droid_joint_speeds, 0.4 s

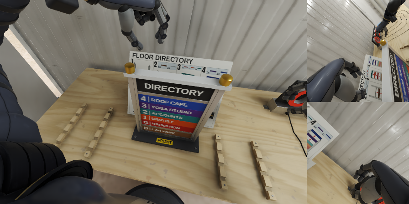R joints 103 76 -96 132 45 -57 57, 526 -266 234, 41 -3 -91, 90 20 39, 24, tips 15 27 124, 24 66 125, 7 67 125, -10 40 67, -21 39 59. L joints 112 66 -62 130 98 -73 21, 408 163 402, 36 -7 -93, -63 72 -29, 36, tips 15 -22 124, 24 -72 125, 6 -73 125, -10 -40 66, -22 -39 59. Torso joints 575. Base. Head 23 50. Camera 121 30 543, 59 25 -76, 39 -92 0

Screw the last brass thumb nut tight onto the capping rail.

[0.00, 0.00, 0.00, 0.00, 0.00, 0.00, 0.00, 0.75, 0.000, 0.000, 0.000, 0.000, 0.000, 0.000, 0.000, 0.000, 0.000, 0.000, 0.000, 0.000, 0.000, 0.000, 0.000, 0.02, 0.39, -0.03, 0.08, -0.27, -0.21, 0.28, 0.62, 0.000, 0.000, 0.000, 0.000, 0.000, 0.000, 0.000, 0.000, 0.000, 0.000, 0.000, 0.000, 0.000, 0.000, 0.000, -0.001, 0.000, 0.000, 0.000, 0.00, 0.00]
